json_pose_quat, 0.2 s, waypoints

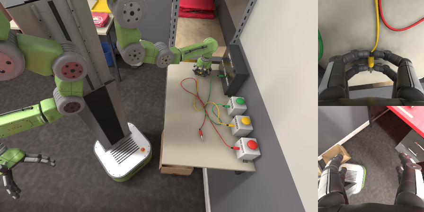R 192 -391 89, 59 14 -79, 15 -99 -7, 126, tips 18 -74 147, 18 74 147, -18 74 147, -18 -74 147. L 179 666 1, -7 12 -99, -87 -48 0, 4, tips 19 10 131, 18 -10 131, -18 -13 130, -18 13 130. Base. Camera 602 -109 776, -42 39 -82, 65 76 2
{"right": {"position": [0.192, -0.391, 0.089], "rotation": [0.055, -0.945, -0.059, -0.317], "gripper": 0.126, "thumb": [0.018, -0.074, 0.147], "index": [0.018, 0.074, 0.147], "middle": [-0.018, 0.074, 0.147], "ring": [-0.018, -0.074, 0.147]}, "left": {"position": [0.179, 0.666, 0.001], "rotation": [0.036, -0.859, 0.507, 0.063], "gripper": 0.004, "thumb": [0.019, 0.010, 0.131], "index": [0.018, -0.010, 0.131], "middle": [-0.018, -0.013, 0.130], "ring": [-0.018, 0.013, 0.130]}, "base": [0.000, 0.000, 0.000]}

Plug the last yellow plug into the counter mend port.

{"right": {"position": [0.193, -0.390, 0.089]}, "left": {"position": [0.179, 0.666, 0.002], "gripper": 0.000, "thumb": [0.019, -0.002, 0.121], "index": [0.018, 0.011, 0.116], "middle": [-0.018, 0.009, 0.116], "ring": [-0.018, -0.009, 0.116]}}
